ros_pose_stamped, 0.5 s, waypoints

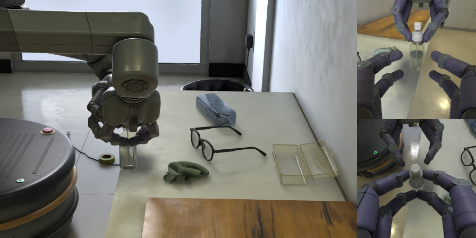R 500 -402 94, -12 67 -73, 98 17 -1, 19, tips 22 -19 176, 22 19 176, -22 8 172, -22 -7 172. L 481 -322 71, 24 -92 -29, -97 -25 1, 54, tips 22 36 176, 22 -37 176, -22 -37 176, -22 37 176. Camera 618 -1554 585, -1 93 -37, 100 2 1
right_pose: {position: {x: 0.5001, y: -0.4017, z: 0.0945}, orientation: {x: -0.599, y: -0.712, z: -0.233, w: 0.282}}
right_gripper: {position: 0.0188}
right_thumb: {thumb_x: 0.0221, thumb_y: -0.0192, thumb_z: 0.1756}
right_index: {index_x: 0.0221, index_y: 0.0188, index_z: 0.1755}
right_middle: {middle_x: -0.0221, middle_y: 0.0077, middle_z: 0.1717}
right_ring: {ring_x: -0.0221, ring_y: -0.0074, ring_z: 0.1719}
left_pose: {position: {x: 0.4812, y: -0.3221, z: 0.0708}, orientation: {x: 0.638, y: -0.490, z: 0.469, w: 0.365}}
left_gripper: {position: 0.0538}
left_thumb: {thumb_x: 0.0221, thumb_y: 0.0364, thumb_z: 0.1762}
left_index: {index_x: 0.0221, index_y: -0.0366, index_z: 0.1757}
left_middle: {middle_x: -0.0221, middle_y: -0.0368, middle_z: 0.1756}
left_ring: {ring_x: -0.0221, ring_y: 0.0371, ring_z: 0.1758}

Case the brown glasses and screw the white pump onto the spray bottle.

right_pose: {position: {x: 0.5003, y: -0.4017, z: 0.0902}, orientation: {x: -0.600, y: -0.712, z: -0.233, w: 0.282}}
right_gripper: {position: 0.0174}
right_thumb: {thumb_x: 0.0221, thumb_y: -0.0203, thumb_z: 0.1756}
right_middle: {middle_x: -0.0221, middle_y: 0.0082, middle_z: 0.1717}
right_ring: {ring_x: -0.0221, ring_y: -0.0075, ring_z: 0.1719}
left_pose: {position: {x: 0.4810, y: -0.3220, z: 0.0711}, orientation: {x: 0.638, y: -0.490, z: 0.469, w: 0.365}}
left_gripper: {position: 0.0543}
left_thumb: {thumb_x: 0.0221, thumb_y: 0.0365, thumb_z: 0.1762}
left_index: {index_x: 0.0221, index_y: -0.0370, index_z: 0.1758}
left_middle: {middle_x: -0.0221, middle_y: -0.0369, middle_z: 0.1755}
left_ring: {ring_x: -0.0221, ring_y: 0.0370, ring_z: 0.1759}
